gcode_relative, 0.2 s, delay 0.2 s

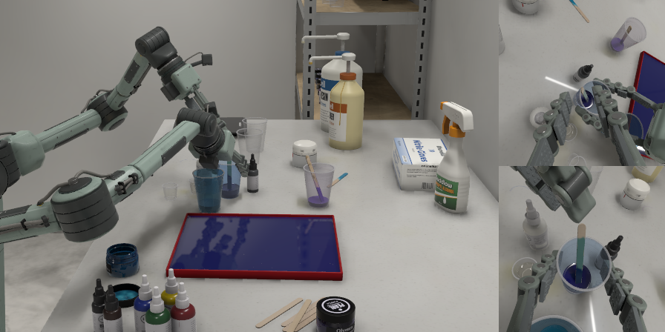R 601 229 66, 19 74 -64, 97 -25 0, 57. L 574 273 140, 58 -10 -81, 46 -78 42, 32. Camera 704 -1233 573, -4 95 -32, 100 4 -1

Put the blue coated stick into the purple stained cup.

T1 G91 G1 X0.0 Y0.0 Z0.0 A0.0 B0.0 C0.0 S55.0
T2 G91 G1 X8.0 Y-2.0 Z-11.9 A0.0 B0.0 C0.0 S28.0
